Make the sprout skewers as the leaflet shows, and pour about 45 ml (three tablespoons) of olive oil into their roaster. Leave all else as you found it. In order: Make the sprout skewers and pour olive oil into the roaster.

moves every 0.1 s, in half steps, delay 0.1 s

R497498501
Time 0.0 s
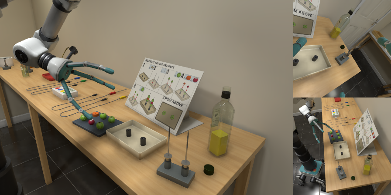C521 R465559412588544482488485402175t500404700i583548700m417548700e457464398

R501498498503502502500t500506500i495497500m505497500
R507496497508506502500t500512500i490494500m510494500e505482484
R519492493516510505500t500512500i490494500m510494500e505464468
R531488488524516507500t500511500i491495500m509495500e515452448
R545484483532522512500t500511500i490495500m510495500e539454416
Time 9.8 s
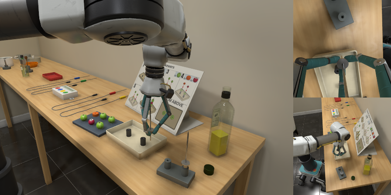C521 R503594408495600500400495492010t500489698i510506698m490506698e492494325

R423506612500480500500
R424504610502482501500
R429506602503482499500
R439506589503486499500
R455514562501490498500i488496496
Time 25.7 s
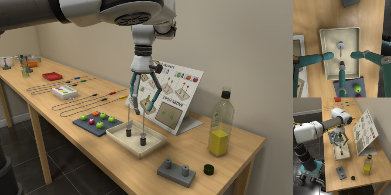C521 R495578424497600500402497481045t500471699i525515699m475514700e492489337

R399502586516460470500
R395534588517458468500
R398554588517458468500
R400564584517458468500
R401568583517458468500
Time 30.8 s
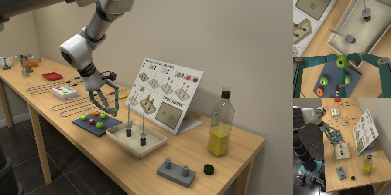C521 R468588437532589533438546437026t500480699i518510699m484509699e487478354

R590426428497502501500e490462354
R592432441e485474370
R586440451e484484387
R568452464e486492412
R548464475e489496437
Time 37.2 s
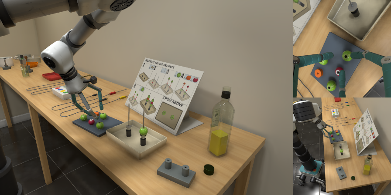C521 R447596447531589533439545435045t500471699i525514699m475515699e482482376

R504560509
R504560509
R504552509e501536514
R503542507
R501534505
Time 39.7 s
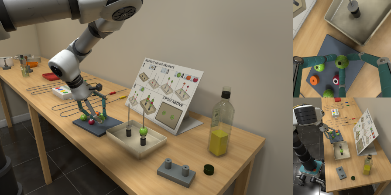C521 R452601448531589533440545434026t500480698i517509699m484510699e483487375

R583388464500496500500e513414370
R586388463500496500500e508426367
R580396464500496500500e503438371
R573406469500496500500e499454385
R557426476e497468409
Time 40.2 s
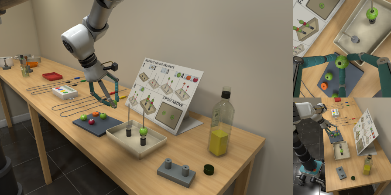C521 R469580440530589534442545432026t500480698i516509699m484509699e485471352

R541444483500498500500e497480432
R522466490
hold
R502492501
hold
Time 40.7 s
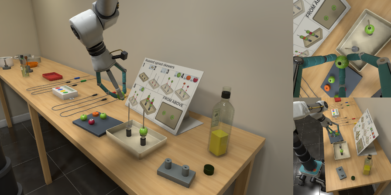C521 R476571437529589535442545432026t500480698i516509699m484509699e485466339

hold
hold
R513502501
R529504501
R541510502
R541514502i493497498m506495498
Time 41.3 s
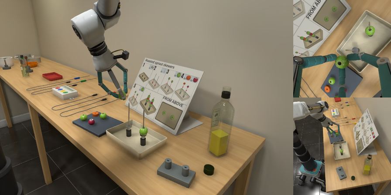C521 R478572438529589535442545432026t500480698i516509699m484509699e485467339

R529520501
R514526499
R504534500
R499542502e508520510
R495558501e510528518
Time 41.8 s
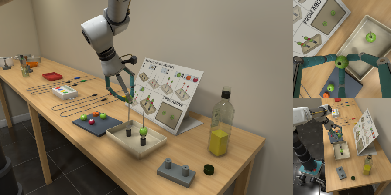C521 R484576437529589535442545432026t500480698i516509699m483509699e487471337

R495574501e514536520
R496586500e516550524
R496588500i494497498m507497497e516554524
R495580501e514552523
R493568500e511544516
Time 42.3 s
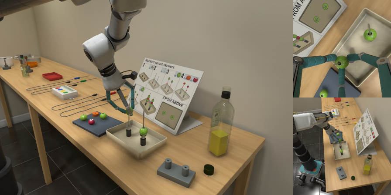C521 R483591437529589535442545432026t500480698i516509698m483509699e489479342

R493554500
R496540500t500503500i495497499m505498499
R497524501t500501500i498499500m502499500
Rt500499500i500501500m499500500
Ri501501500m499500500
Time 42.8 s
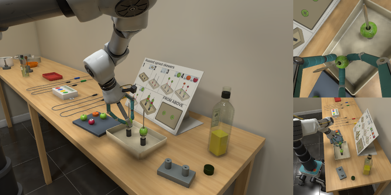C521 R483601437529589535442545432026t500479699i516509699m483509698e491486345

Rt500498500i502501500m498501500
Rt500497500i502501500
Rt500496500i503502500m497502500
Ri505503500m496502500
Rt500498500m496503500
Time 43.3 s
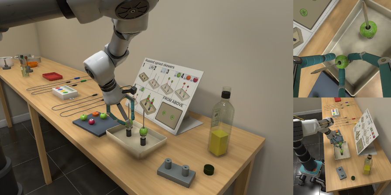C521 R483602437529589535442545432034t500475699i519511699m480511699e491486346

Rt500498500i503502500
Rt500498501m499501501
hold
hold
R497482501t500499500i501501500m499501500
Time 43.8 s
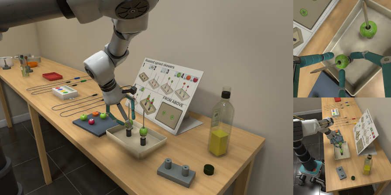C521 R483602437529589535442545432043t500472700i524514699m476514700e491486346

R497464501
R497436501e492458479
R496416500e487446476
R491394504e483432471
R479388508499498502500e478434478
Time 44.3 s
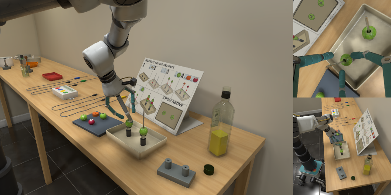C521 R483592437529589535442545432045t500471700i525515699m475514700e490481343

R452410522496496502500
R421448534495496504500
R398494546495496504500
R387524551495496504500
R383542551493496503500e485518613
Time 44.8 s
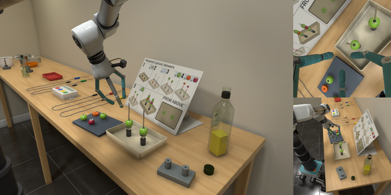C521 R471580442527590533443543430045t500471700i525515699m475514700e486471347

R384548549493494503500e478522618
R384550549495494504500e474528615
R387550548495494504500e469532612
R394546543495496504500
R407542537495496504500
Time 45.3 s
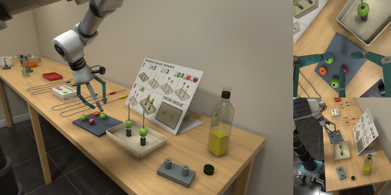C521 R448590452523592530445538426045t500471700i525515699m475514700e482476371

R426532530
R447522522498498503500
R468512514
hold
hold
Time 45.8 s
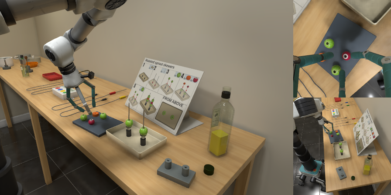C521 R436596457521593529445536425045t500471700i525515699m475514700e477481384

hold
hold
R499512502
R501528503
R503548507
R504560509
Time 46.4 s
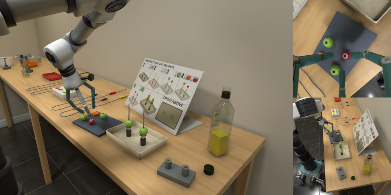C521 R436599457521593529445536425045t500471700i525515699m475514700e477483385

R504560509e499536518
R501554505e497534517
R501544505
R500536504
R501522503
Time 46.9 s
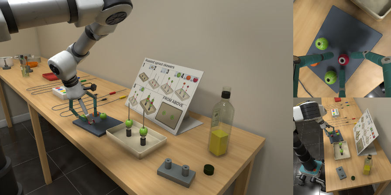C521 R437609458521593529445535425045t500471700i525515699m475514700e476490389

R499512502
hold
Rt500503500i498499500m503498500
Rt500509500i493496500m507496500
Rt500503500i499499500m501499500
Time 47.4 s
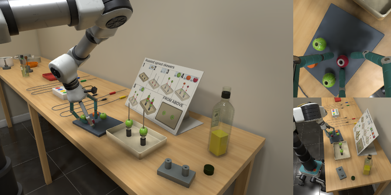C521 R437612459521593529445536425041t500473700i524514699m477513700e476492389

Rt500505498i494496498m507496498
Rt500503500i499499500m502499500
Rt500504501i497498501m503498501
Rt500503501i498499501m502499501
Rt500503500i496498500
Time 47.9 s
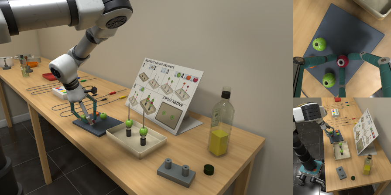C521 R437612459521593529445536425028t500481700i518511699m483510700e476492389

Rt500504499i497498499m504498499
Rt500508497i492495497m509495496
Ri492495497
Rt500506498i492495497m508495497
Ri491495497
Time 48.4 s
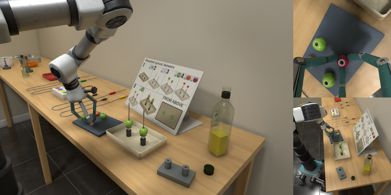C521 R437612459521593529445536425023t500484699i517510699m485509699e476492389

Rt500503499i494497498m505497499
hold
hold
R497482501
R501464498
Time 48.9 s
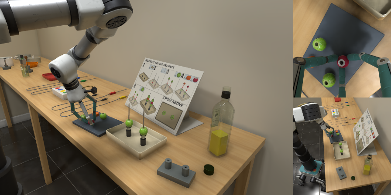C521 R437612459521593529445536425023t500483699i517510699m484509699e476492389

R517444487
R538432472500502500500
R563430454500506500500e532440416
R584432439500508500500
R595434429500508500500
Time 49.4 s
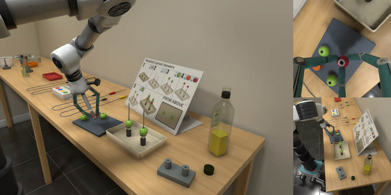C521 R444601454521593529444536426023t500483699i517510699m484509699e479485382

R598436426498508499500
R601436426498508499500e526454368
R600436427498508499500e520460367
R600436427500508500500m507498498e512464365
R600438427500508500500e506470363
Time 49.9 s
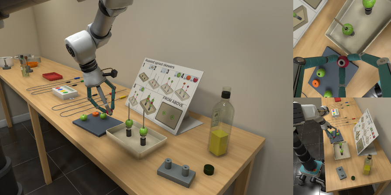C521 R465588439523593527440536429023t500483699i517510699m484509699e486475357

R603438427500508500500
R600438427500508500500
R593440432498508499500
R583446440498508499500
R563458454498506499500
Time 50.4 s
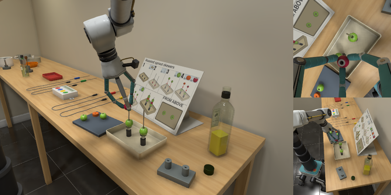C521 R485576425524593526436536432023t500483699i517510699m485510699e486470330

R545470469i493496498m507496498
R525482482
R511490493
hold
hold
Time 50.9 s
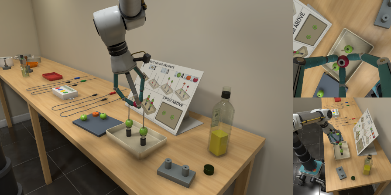C521 R493572419525594525435535433023t500483699i517510699m485509699e484470320

hold
R511502505e501502498
R524506510
R532512512
R529516513
R518522509
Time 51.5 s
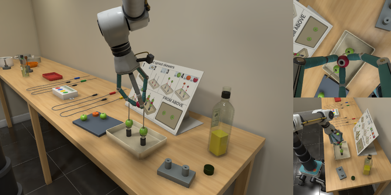C521 R496573420525594525434535433023t500483699i517510699m485509699e485470320

R509526505
R501534503
R498544503
R496558502i492496497
R496572502e514532515
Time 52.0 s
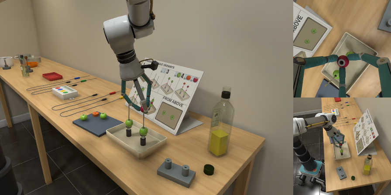C521 R499579421525594525434535433023t500483699i517510699m485509699e487474322

R496572502e513532522
R496562502
R496548502
R496536502t500503500i494497499m505498499
R497522501t500501500i498499500m502499500
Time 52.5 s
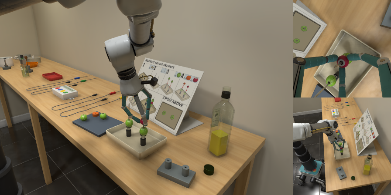C521 R498592421525594525435535433023t500483699i516510699m485509699e489480327

Rt500499500i501500500m499500500
Ri501500500m499501500
Rt500498500i502501500m499501500
Rt500497500m498501500
Rt500494500i505503500m495503500
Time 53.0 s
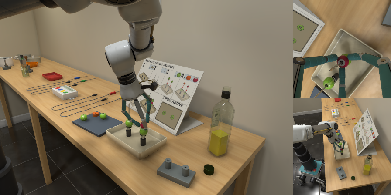C521 R499595421525593525434536433027t500481699i518510699m483510700e490481327

Rt500493500i505503500m494504500
Rm495503500
Rt500497500
hold
hold
hold
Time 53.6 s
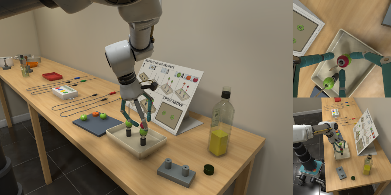C521 R499595421525593525435535433043t500472699i524514699m476514700e490481327

R497482501t500499500i501501500m499500500
R497464501
R497434501
R495410504
R488390512e480448479
R475386522499500502500e479444496
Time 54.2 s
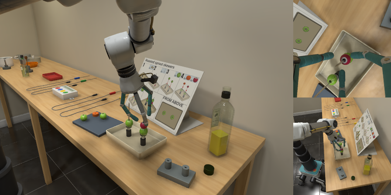C521 R499587421525593525435536433044t500471699i525515699m475514700e488478325

R450410547495498504500e485450533
R427444570494498506500e491464572
R411480589491496506500
R406500597491496506500
R400514599491496506500
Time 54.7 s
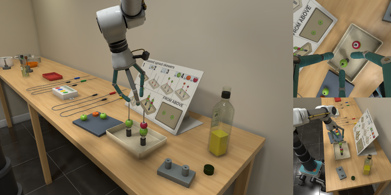C521 R489572430523595523434532432045t500471699i525515699m475514700e485468333

R400522599493496508500
R401528597492496509500e484516626
R403534595492496509500
R405538595493496508500
R404544594493496508500
